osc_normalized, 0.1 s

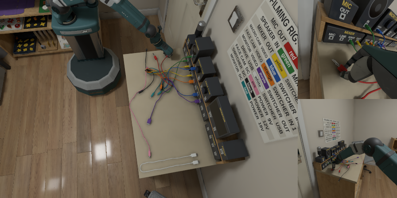R 389 645 17, -15 15 -98, 71 71 0, 2, tips 15 35 124, 16 59 125, 7 45 63. Base. Camera 1085 371 996, -37 9 -92, 15 99 4

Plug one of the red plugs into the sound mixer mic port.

[0.001, 0.002, -0.003, 0.111, 0.084, -0.150, 1.00, -0.002, -0.014, 0.006, 0.000, 0.012, 0.006, 0.000, 0.000, 0.000, 0.000, 0.000, 0.000]
